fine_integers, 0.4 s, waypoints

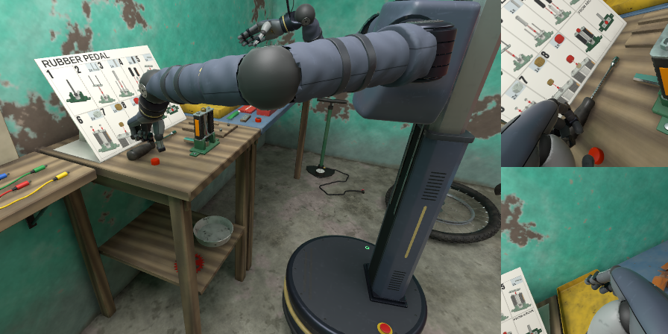R 512 -286 1089, 65 50 -57, 64 -76 7, 96, tips 15 -12 123, 21 106 124, 4 106 125, -13 107 122, -28 104 102. L 667 202 843, 0 -1 -100, -78 63 -1, 18, tips 17 -24 107, 17 -70 108, 6 -44 74, -10 -40 66, -21 -39 59. Base. Camera 271 870 1190, 16 -86 -48, -98 -20 3
51189,-28597,108920,-24052,-9259,-12937,9600,1494,-1204,12306,2112,10565,12424,395,10633,12532,-1255,10669,12163,-2815,10436,10223,66744,20219,84315,13550,-28286,138,1828,1700,-2353,10667,1698,-6994,10785,627,-4366,7425,-983,-4013,6614,-2107,-3883,5923,0,0,0

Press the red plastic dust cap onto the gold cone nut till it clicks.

51161,-28618,108907,-24039,-9265,-12949,9600,1492,-1200,12307,2112,10562,12425,393,10631,12533,-1256,10666,12164,-2816,10434,10224,67326,21026,83453,13359,-28442,69,1835,1746,-2327,10650,1780,-7017,10744,629,-4367,7435,-991,-4011,6566,-2079,-3940,5968,21,-8,-1
